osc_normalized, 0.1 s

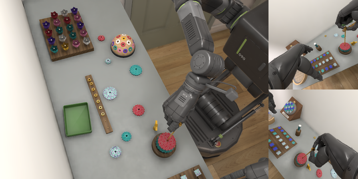R 574 62 246, 0 19 -98, 99 14 2, 4, tips 18 32 107, 19 59 108, 6 43 69, -10 41 61, -21 40 55. L 534 278 293, -2 -8 -100, -98 20 0, 96, tips 15 12 123, 21 -106 124, 4 -106 125, -13 -107 122, -28 -104 102. Camera 901 168 978, -34 -34 -88, -82 56 9

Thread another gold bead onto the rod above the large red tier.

[-0.001, 0.000, -0.086, 0.080, 0.016, -0.004, 0.95, 0.000, 0.000, 0.000, 0.000, 0.000, 0.000, 0.000, 0.000, 0.000, 0.000, 0.000, 0.000, 0.000, 0.000, 0.000, 0.000, 0.000, 0.000, 0.000, 0.000, 0.000, -1.00, 0.000, 0.000, 0.000, 0.000, 0.000, 0.000, 0.000, 0.000, 0.000, 0.000, 0.000, 0.000, 0.000, 0.000, 0.000]
